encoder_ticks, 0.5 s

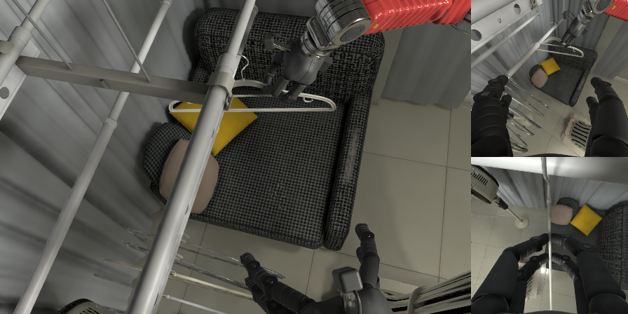R joints 68 63 -50 110 -109 84 -61, 562 -341 1375, 50 10 -86, 19 -98 0, 0, tips 18 -6 145, 18 8 146, -18 7 146, -18 -6 146. L joints 83 35 -40 127 -97 87 -66, 420 33 1571, 46 -65 -61, -86 -50 -12, 126, tips 18 74 147, 18 -74 147, -18 -74 147, -18 74 147. Torso joints 743. Camera 414 127 2065, 24 -38 -89, -95 -27 -14
2817,2765,1474,3294,809,3009,1357,0,18,-6,145,18,8,146,-18,7,146,-18,-6,146,2991,2452,1595,3498,945,3035,1300,126,18,74,147,18,-74,147,-18,-74,147,-18,74,147,743

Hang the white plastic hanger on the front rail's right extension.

2797,2745,1459,3260,778,2977,1343,0,18,24,124,18,-35,110,-18,-35,111,-18,36,112,2991,2451,1595,3498,945,3035,1300,126,18,74,147,18,-74,147,-18,-74,147,-18,74,147,743
